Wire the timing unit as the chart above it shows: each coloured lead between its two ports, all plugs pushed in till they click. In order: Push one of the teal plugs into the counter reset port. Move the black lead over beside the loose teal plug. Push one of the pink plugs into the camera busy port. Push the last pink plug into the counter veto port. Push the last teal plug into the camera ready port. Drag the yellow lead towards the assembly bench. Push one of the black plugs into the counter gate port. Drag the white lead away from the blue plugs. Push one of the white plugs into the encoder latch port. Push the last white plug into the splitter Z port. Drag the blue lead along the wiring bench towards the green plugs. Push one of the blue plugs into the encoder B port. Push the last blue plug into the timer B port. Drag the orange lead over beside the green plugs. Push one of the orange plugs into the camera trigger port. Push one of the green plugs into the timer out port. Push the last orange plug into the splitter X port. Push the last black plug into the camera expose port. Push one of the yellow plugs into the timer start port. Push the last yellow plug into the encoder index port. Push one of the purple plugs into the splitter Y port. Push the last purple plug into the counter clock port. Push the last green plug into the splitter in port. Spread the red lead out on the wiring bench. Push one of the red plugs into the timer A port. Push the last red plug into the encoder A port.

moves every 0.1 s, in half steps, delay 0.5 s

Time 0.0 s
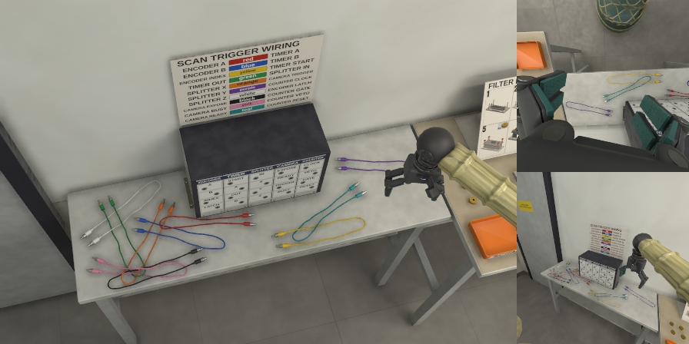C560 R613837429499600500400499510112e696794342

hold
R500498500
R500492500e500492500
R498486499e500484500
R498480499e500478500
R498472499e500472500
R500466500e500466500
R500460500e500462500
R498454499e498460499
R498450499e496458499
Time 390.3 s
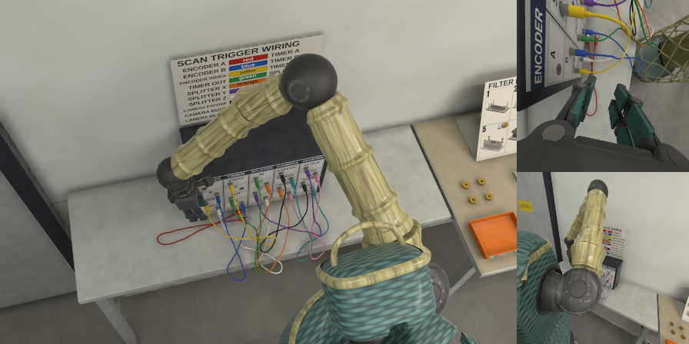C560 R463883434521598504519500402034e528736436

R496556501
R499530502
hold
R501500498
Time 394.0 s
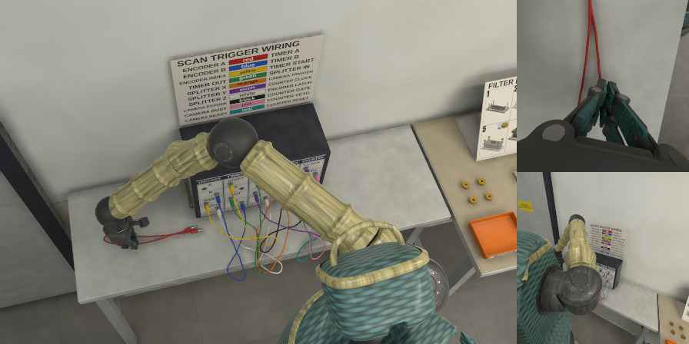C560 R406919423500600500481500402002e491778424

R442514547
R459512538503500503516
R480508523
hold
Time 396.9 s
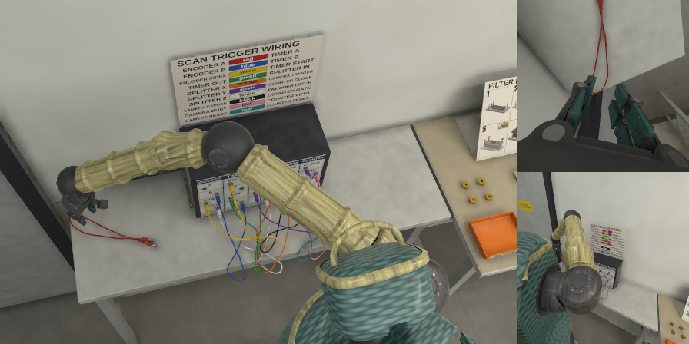C560 R384883436486599509449500414034e494765421

R604540480495486488500e542480527
R591570482495488490500
R580590485495490490500
R567602487496492493500
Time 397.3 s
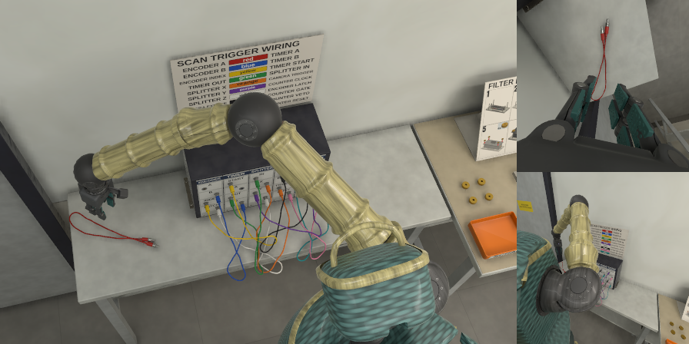C560 R402870433490599505456500410034e506749425

R555606490499494496500
R543606490e472550510
R530600492
R518582495
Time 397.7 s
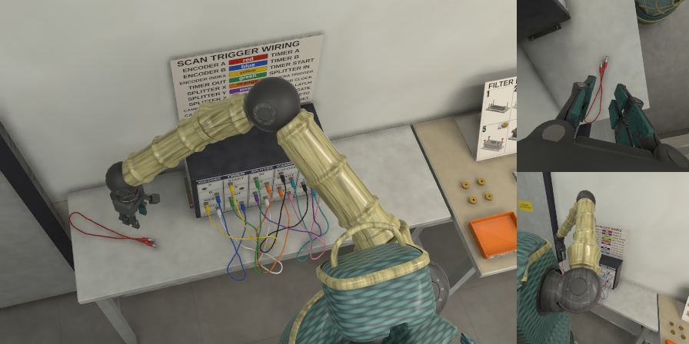C560 R425883428498600501466500406034e515745431

R507558498
R502530499500500500500
hold
R500500500
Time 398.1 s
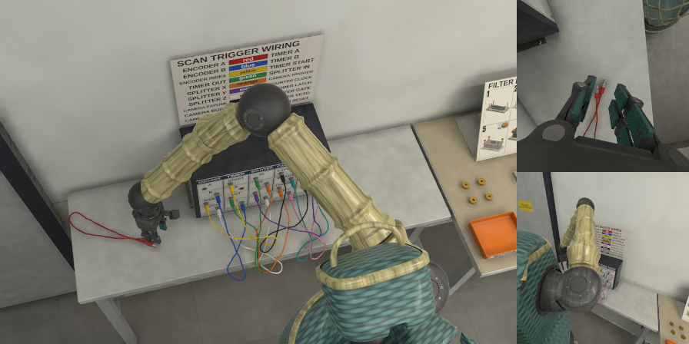C560 R435907427500600500468500405034e509755433

hold
hold
hold
R499516498500488500491
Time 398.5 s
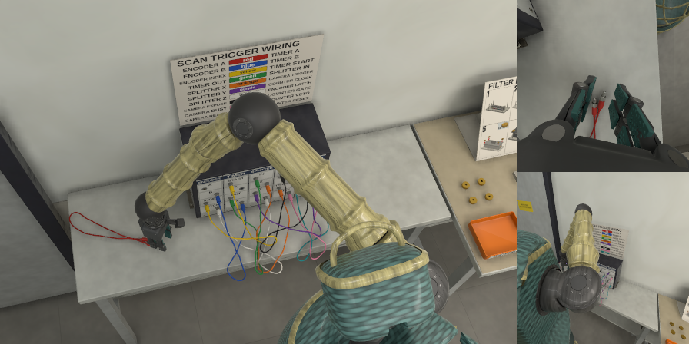C560 R436915426500600500468500405034e506760433

R497530497500478500500
R499534498500486500500
R498528499500496500500
R501522498
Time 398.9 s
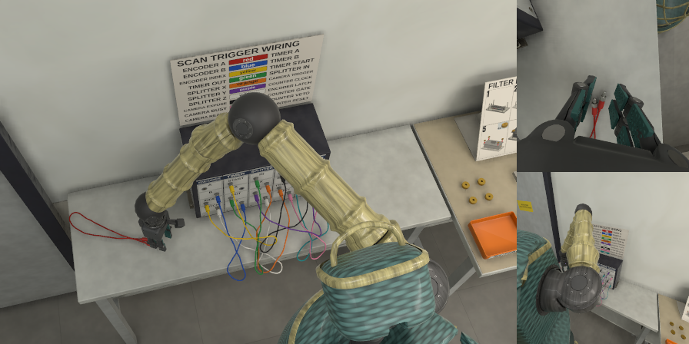C560 R436915426500600500468500405034e506760433

R501516498
R496510501
R491506503
R493504502
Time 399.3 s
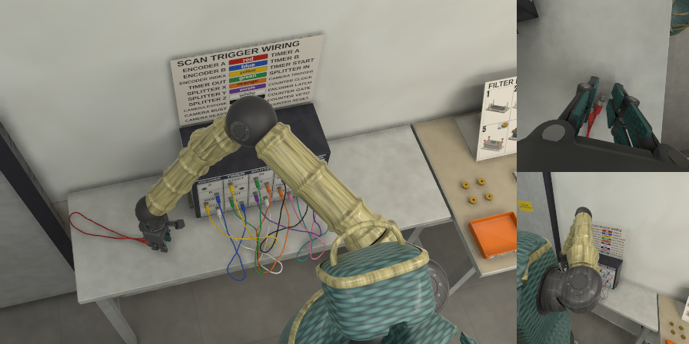C560 R435922426500600500478500402025e504766434

R498504499500500500475
hold
R500502500
hold
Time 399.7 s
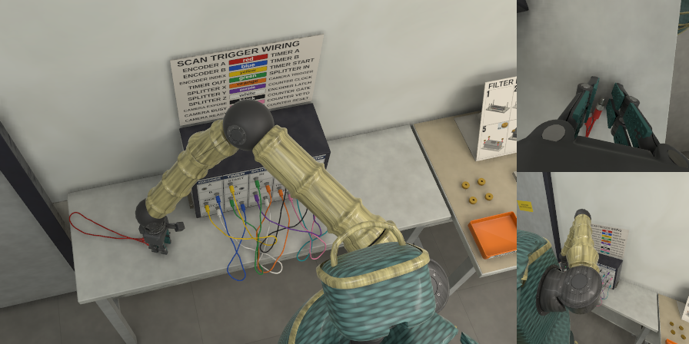C560 R435924426500600500478500402025e503768433

R500500500
R500492500
R500482500e511490505
R499466504
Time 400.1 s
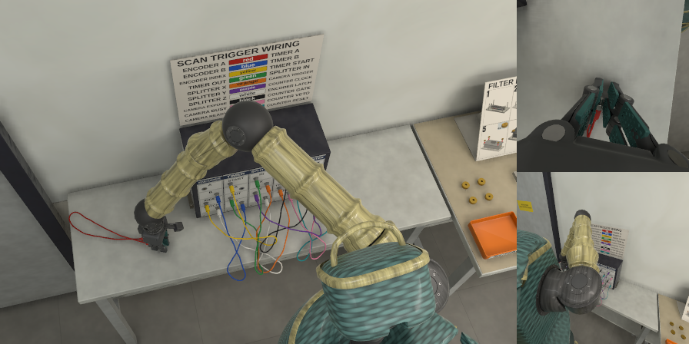C560 R434925426500600500478500402011e502769434

R498456514500496500500
R488462546500482500500
R480480580498466499500
R478506598498458499500
R480526592500460500500e529568555
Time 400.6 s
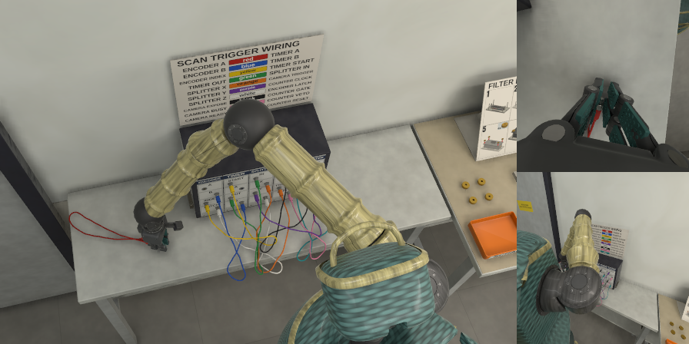C560 R434921426500600500478500402011e504767434

R487540557502476501500
R494542519
R498530501
R499512498502500501510
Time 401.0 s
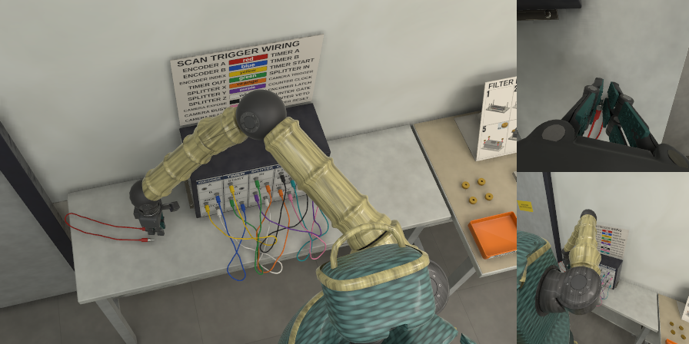C560 R431916442501600499500499400011e512771444

R501504498499500502506
hold
R500498500500500500500
hold
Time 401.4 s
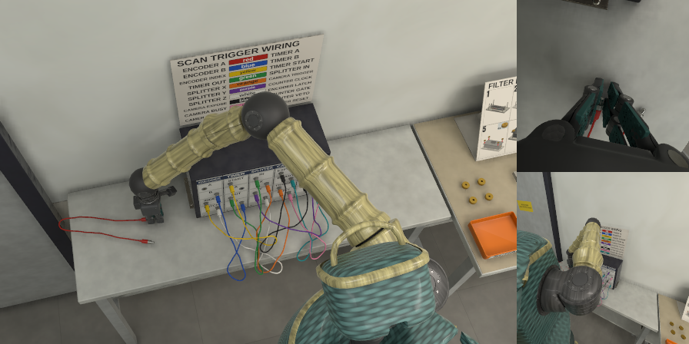C560 R429924449501600500511500401011e513781448

R501490498
R501480498
R500464500
R500452500500500500508
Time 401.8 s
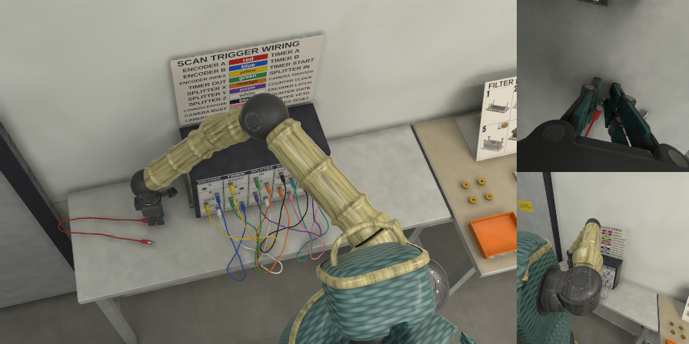C560 R429925450500600500511500401018e513782449

R500450500e519470506
R500460500e515478505
R499478502
hold
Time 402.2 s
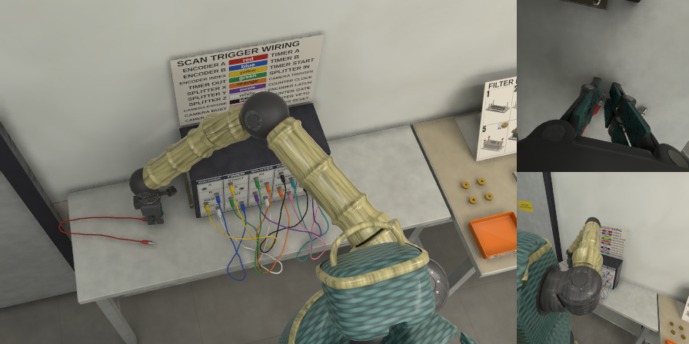C560 R429921449500600500511500401018e514778448

hold
hold
hold
hold
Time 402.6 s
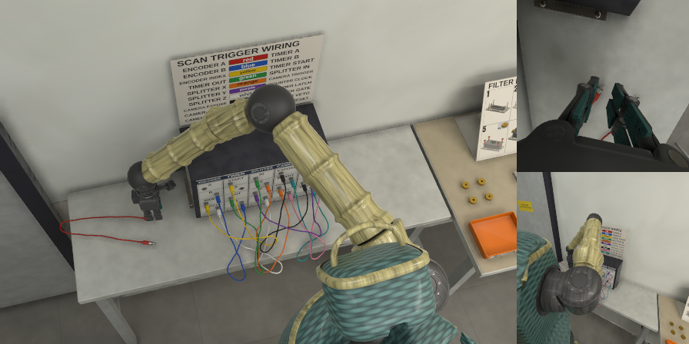C560 R429912449500600500511500401026e516773449

hold
hold
hold
hold
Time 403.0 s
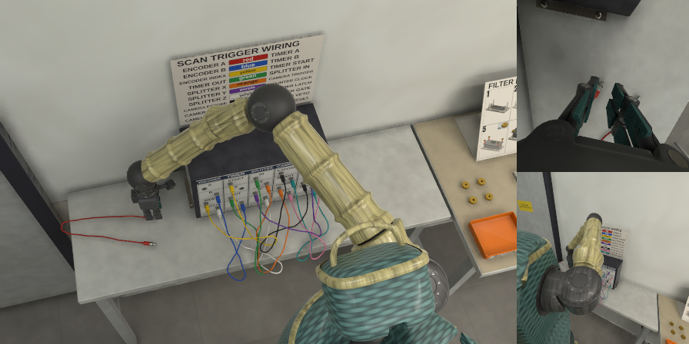C560 R429912449500600500511500401026e516773449

hold
hold
hold
hold
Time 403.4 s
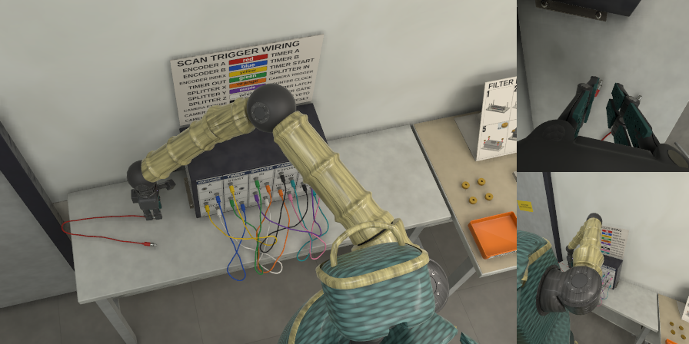C560 R429912449500600500511500401026e516773449

hold
hold
hold
hold
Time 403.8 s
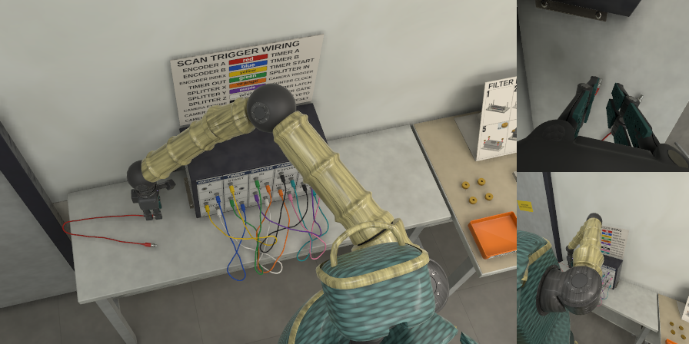C560 R429912449500600500511500401026e516773449

hold
hold
hold
hold
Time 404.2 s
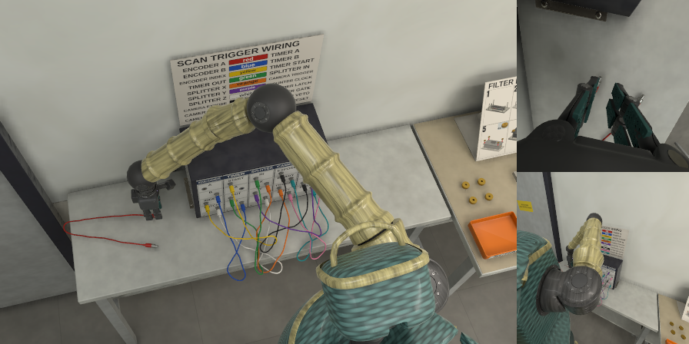C560 R429912449500600500511500401026e516773449

hold
hold
hold
hold
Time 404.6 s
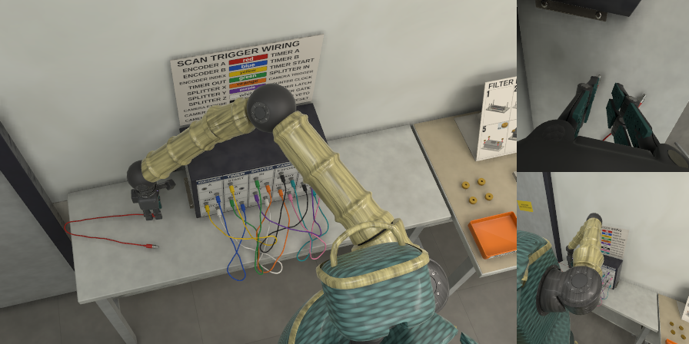C560 R429912449500600500511500401026e516773449

hold
hold
hold
hold
